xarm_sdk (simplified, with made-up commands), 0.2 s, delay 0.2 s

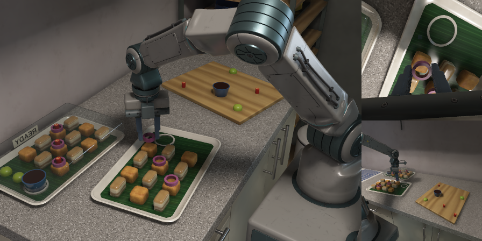R 499 155 69, 0 -1 -100, -75 -66 1, 33. Camera -81 850 682, 48 -70 -53, -82 -57 0
arm.set_servo_cartesian([499.1, 154.7, 69.0, 179.5, -0.6, -48.4])
arm.set_gripper_position(255)

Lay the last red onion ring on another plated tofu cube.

arm.set_servo_cartesian([499.5, 155.3, 54.4, 179.5, -0.6, -48.3])
arm.set_gripper_position(243)
